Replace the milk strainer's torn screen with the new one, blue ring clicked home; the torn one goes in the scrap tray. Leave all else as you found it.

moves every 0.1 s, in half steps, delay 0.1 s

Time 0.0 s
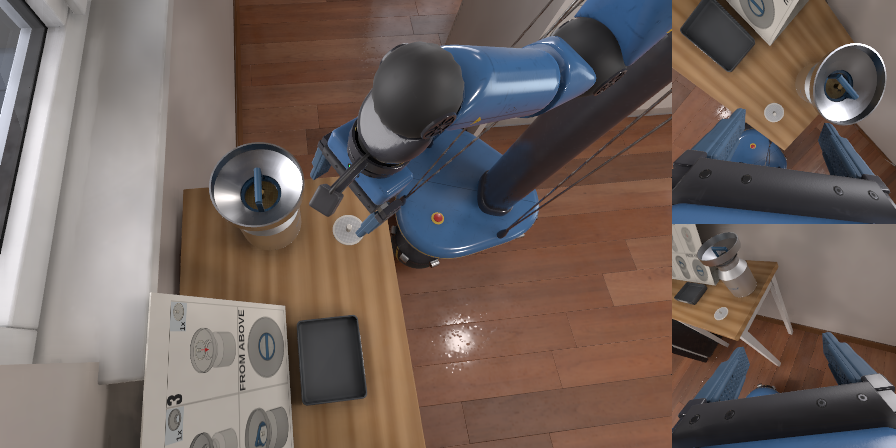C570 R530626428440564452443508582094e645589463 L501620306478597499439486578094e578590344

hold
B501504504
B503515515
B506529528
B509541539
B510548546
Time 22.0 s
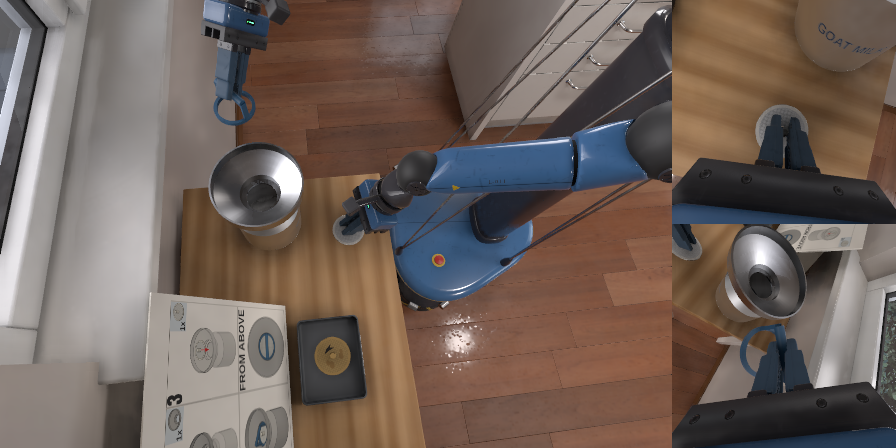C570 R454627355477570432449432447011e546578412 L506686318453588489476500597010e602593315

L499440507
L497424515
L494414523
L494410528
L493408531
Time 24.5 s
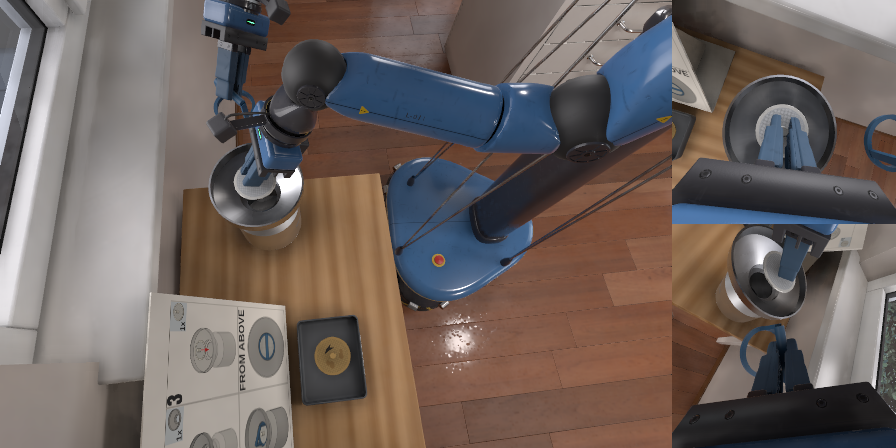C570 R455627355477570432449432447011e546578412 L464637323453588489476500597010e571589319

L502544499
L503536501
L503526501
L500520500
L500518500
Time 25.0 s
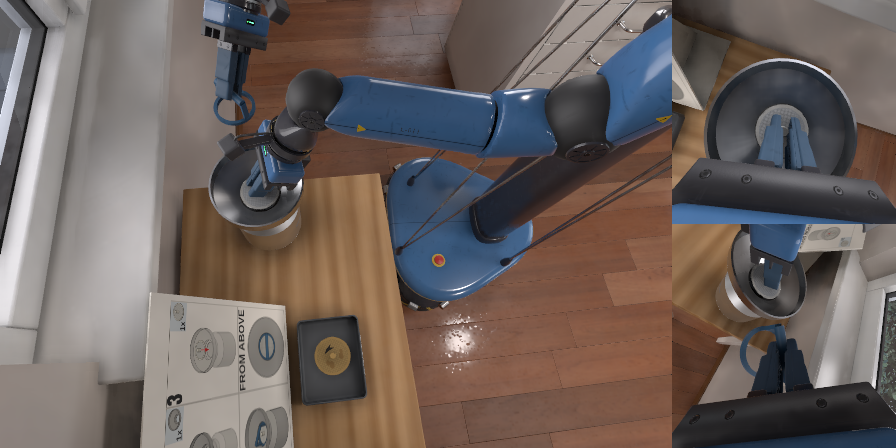C570 R454627355477570432449432447011e546578412 L464648323453588489476500597010e571588319

L500518500
L500516500
L502510499
hold
hold
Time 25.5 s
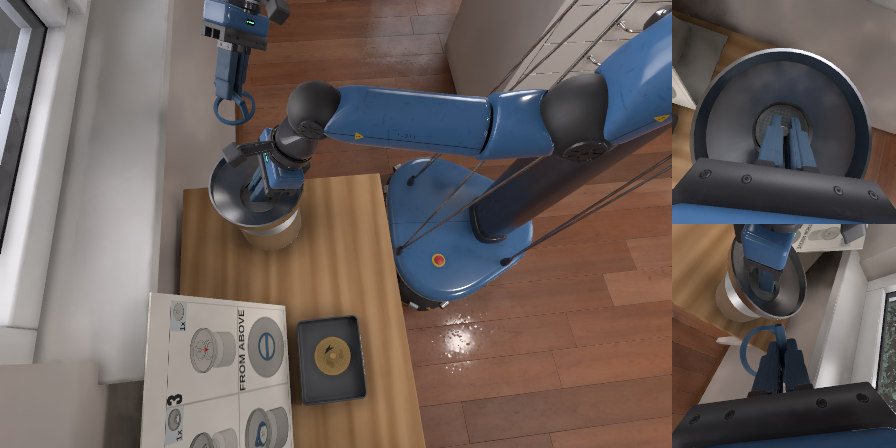C570 R454627355477570432449432447011e546578412 L464652323453588489476500597010e570588319

hold
L500500500500500500522
hold
hold
hold
hold
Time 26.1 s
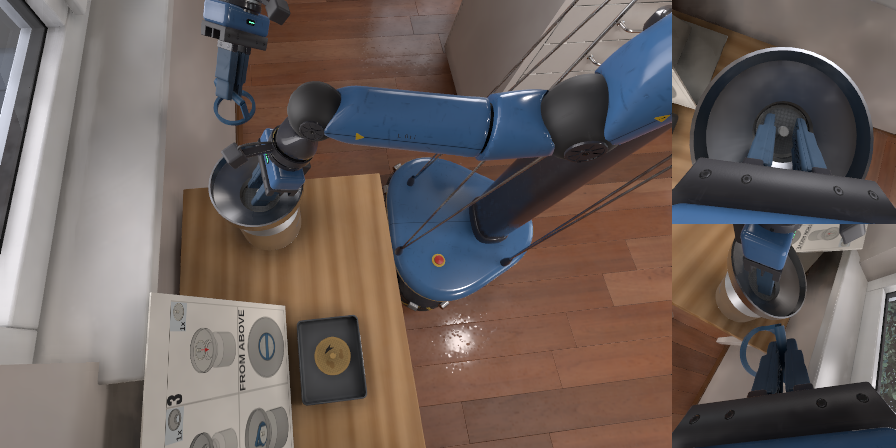C570 R454627355477570432449432447011e546578412 L464652323453588489476500597031e570588319

hold
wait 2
L500480500
L500462500
L504444498498498501500
R501500497500502500500 L506434495
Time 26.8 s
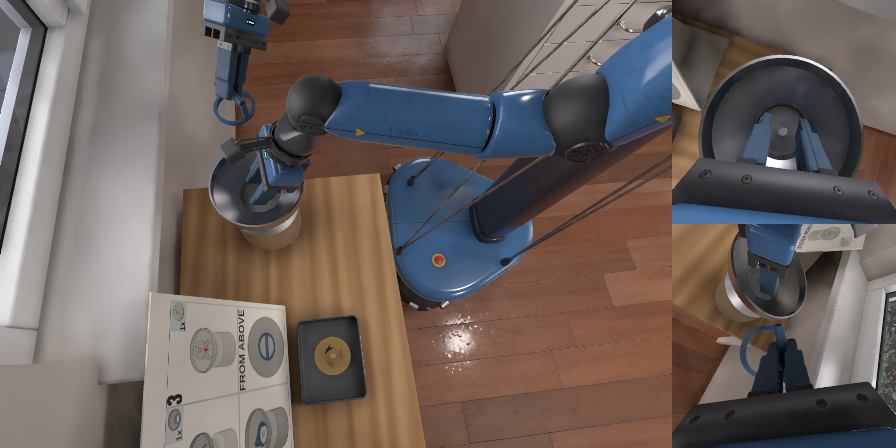C570 R454627355477570432449432447011e546578412 L464648323453588489476500597032e571588319

R503500489500506500500 L517432480498496505500
R507498478500512500500 L531438461497490511500
R511498465500522500500 L544450443494486514500
R514498454500528500500 L554462431491484518500
R516498449499532503500 L558468426491482518500
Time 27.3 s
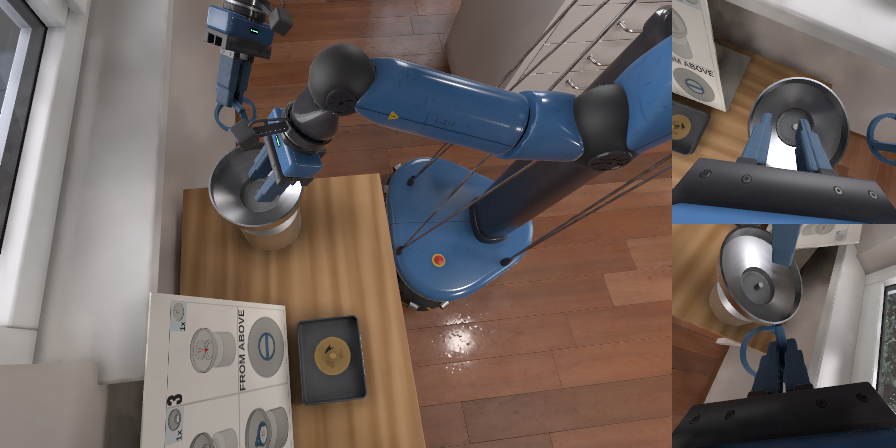C570 R455627350471570434444432453011e550580410 L471631315448584483469500595032e581591317

R515498447499534503500 L558470426491480518500
R515498447500534500500 L558470426490480519500
R513498448500534500500 L558470429490482519500
R513500448500534500500 L554472435491484518500
R515498447500534500500 L548476441492484515500
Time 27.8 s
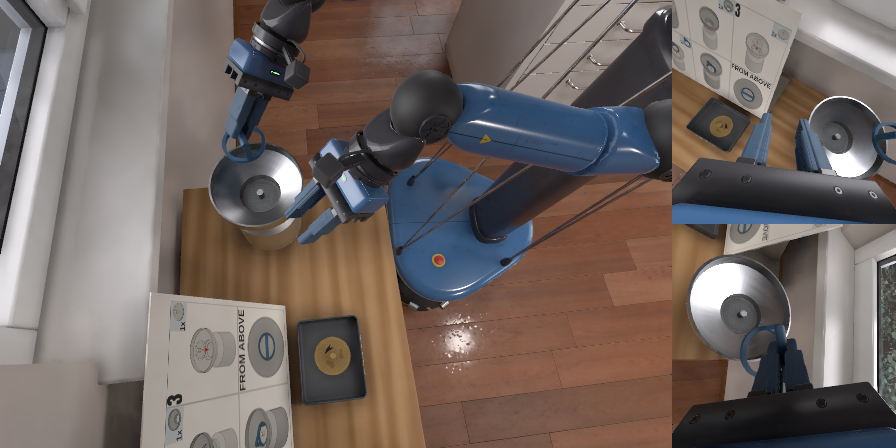C570 R460627336451570447433432472011e559583404 L487622295438571466453501588032e602593315

R515500451500532500500 L535482455495488512500
R513504457498528501500 L524488472497492508500
R507516471498518501500 L510494485497496504500
R504524486499508498500 L503498496
R501516497
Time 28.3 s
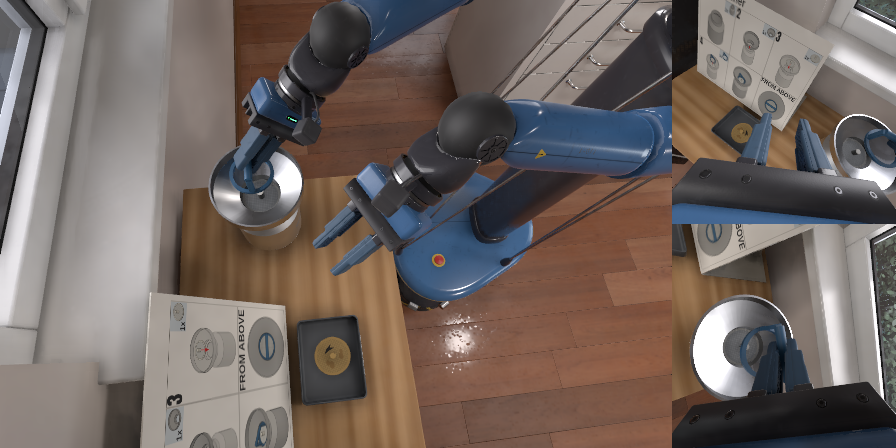C570 R464629323439569462428431491011e561582396 L496618284435563457445500583032e613592317

R500506500500502500500
hold
hold
hold
hold
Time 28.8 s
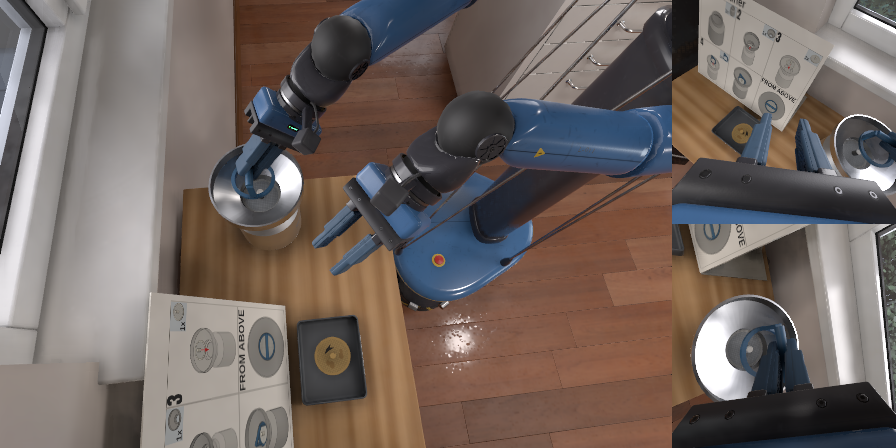C570 R463631323438569463428431493011e561582395 L496618284436563457445500583032e613592317

R504520500
R506540499
R504546500
R502544499
R502536499
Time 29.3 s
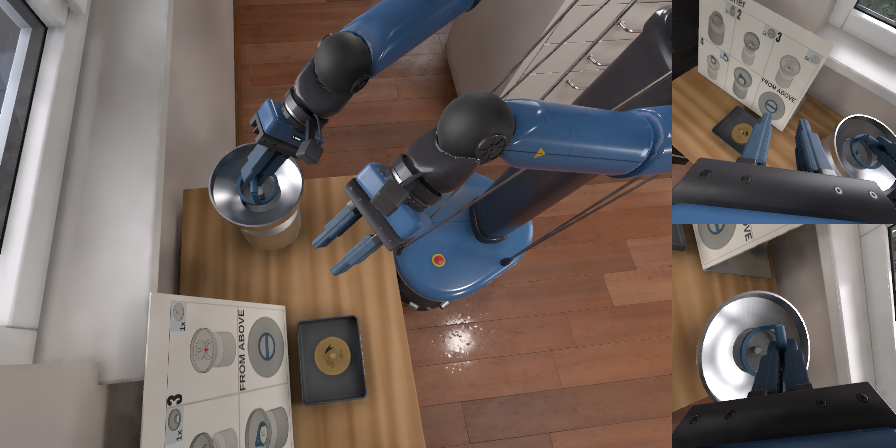C570 R464639323438569463428431493011e560581394 L496618284436563457445500583032e612592317

R500524500
R501520502
R501520502
R500518500
R501518502
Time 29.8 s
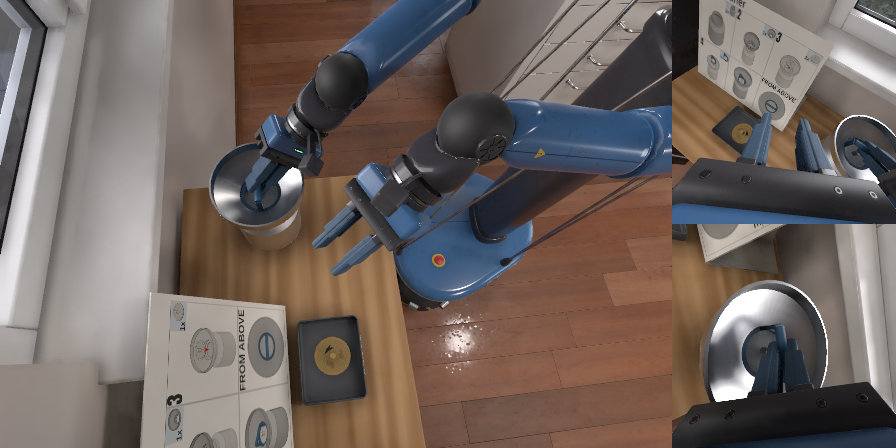C570 R464645322438569462428431493011e559580393 L496618284436563457445500583032e612592317

R501526502
R501532502
hold
R501532502
hold
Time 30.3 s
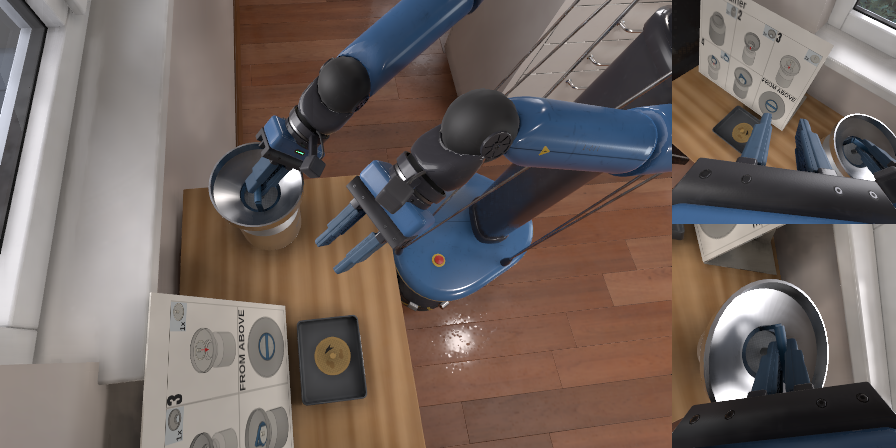C570 R464646322437567462429430493011e558579393 L497617285435563457445500583032e613592317

hold
R501520502
R503510501
R503500501
R503490501
hold
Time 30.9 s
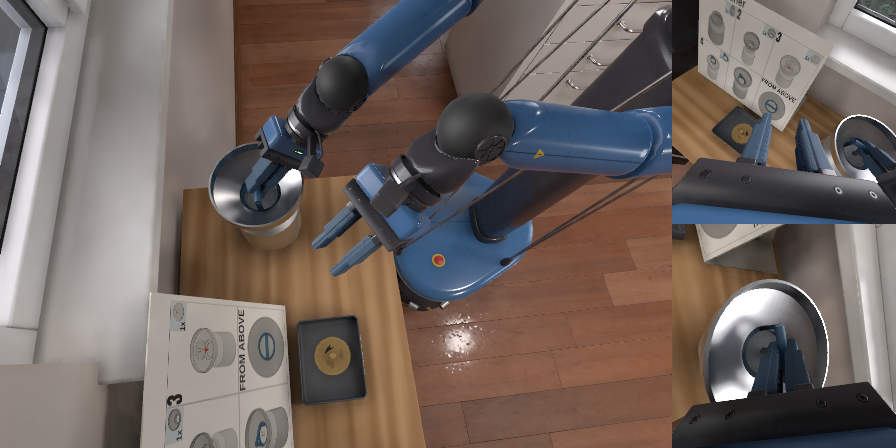C570 R464645322438569463427432492011e559581393 L495618284436563457445500583032e612592317

R500490500
hold
hold
hold
R500504500
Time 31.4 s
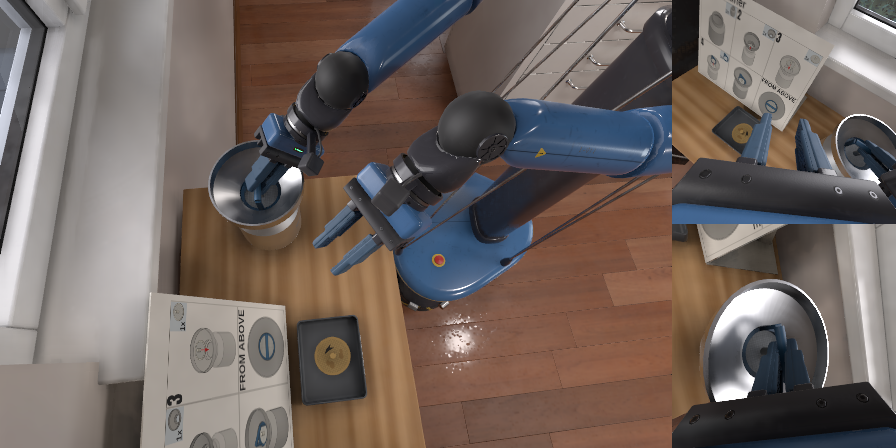C570 R464644323438569463427432492011e559580393 L496618284436563457445500583032e612592317

R500510500
hold
hold
hold
hold
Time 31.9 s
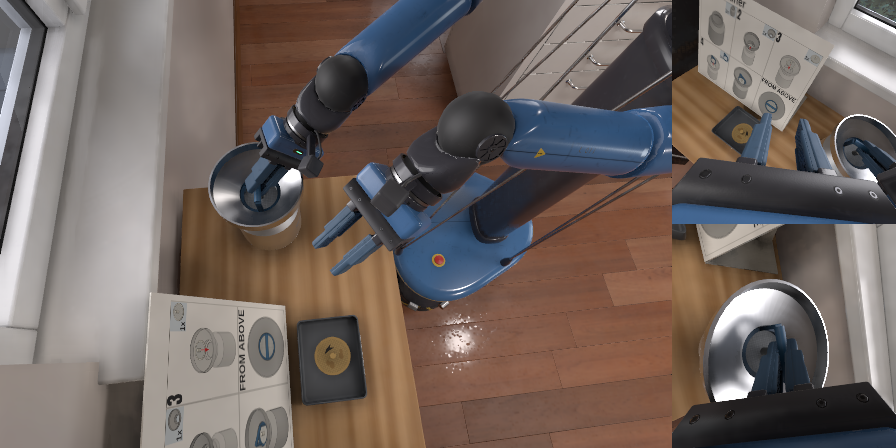C570 R464645322438569463428431493011e559580393 L496618284436563457445500583032e612592317

R503502501501500497522
hold
R503502501500500500500
R500500500
hold
hold
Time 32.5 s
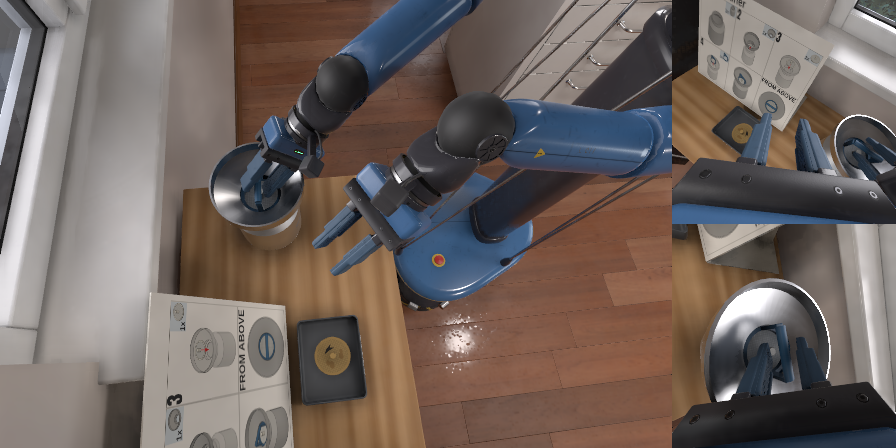C570 R464646322438569463428431493033e559580393 L496618284436563457445500583032e612592317

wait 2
R512486505
R524472515
R534460523
R543450525497500504500
R549442529496500509500
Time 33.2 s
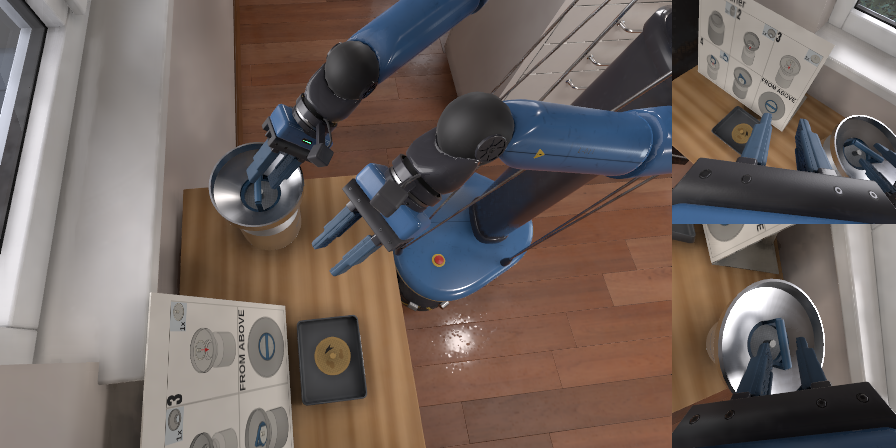C570 R469640325438569463428432493033e565584398 L496618284436563457445500583032e612592317

R553438531493500513500
R550440530493500513500
R543446525492500511500
R532458517493500508500
R520472512497500506500
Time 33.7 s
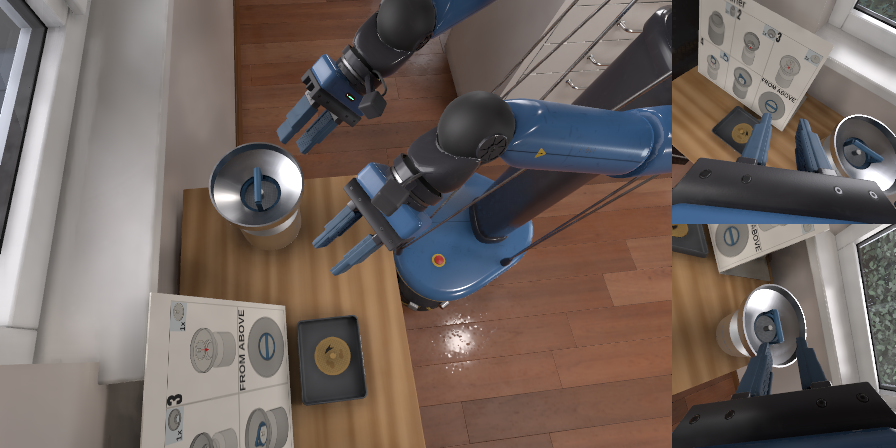C570 R483623334432560458435424497033e583592413 L496618284436563457445500583032e612592317

R510486506
hold
hold
hold
hold
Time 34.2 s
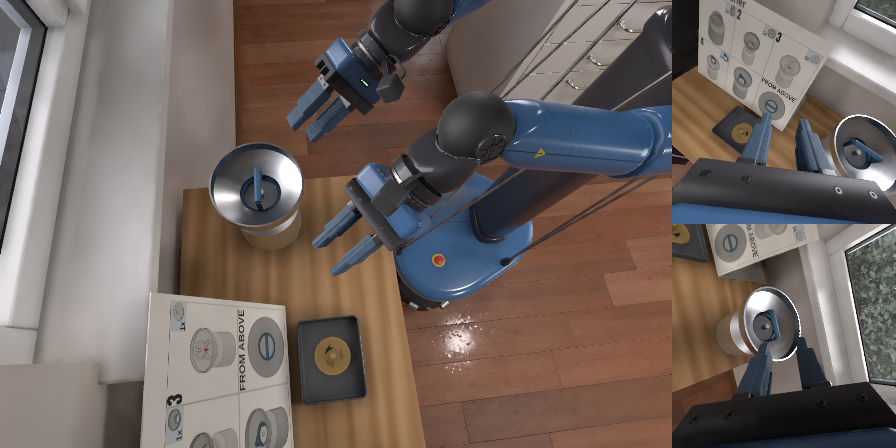C570 R485621335431558458436423498033e585592414 L496618284436563457445500583032e612592317

hold
hold
hold
hold
hold
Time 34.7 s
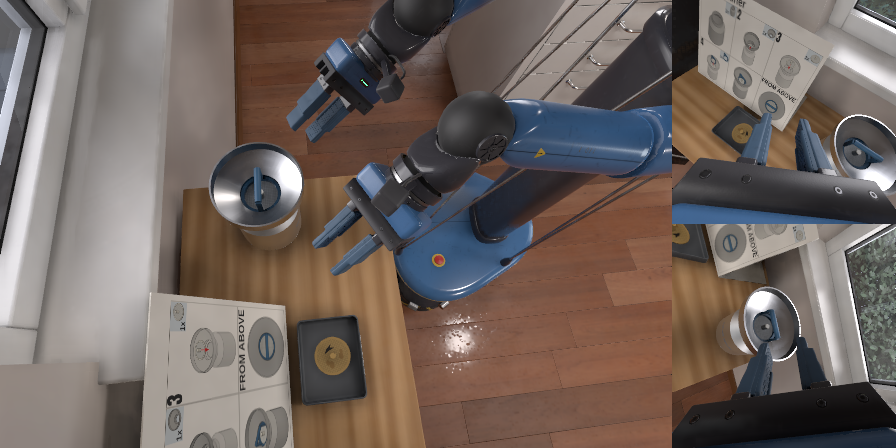C570 R485620335431558458437423498033e585592414 L496618284436563457445500583032e612592317

done
